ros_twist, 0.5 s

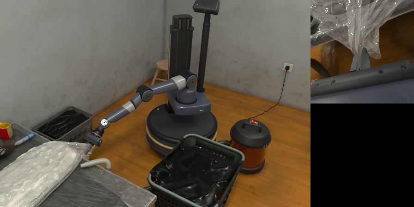R 401 -773 -8, 54 -62 -57, -75 -66 0, 2. Camera 1889 -658 1229, -83 19 -52, 21 98 2

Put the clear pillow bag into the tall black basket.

twist: {linear: {x: 0.001, y: -0.004, z: 0.099}, angular: {x: -0.12, y: -0.12, z: -0.06}}
gripper: {position: 0.000}
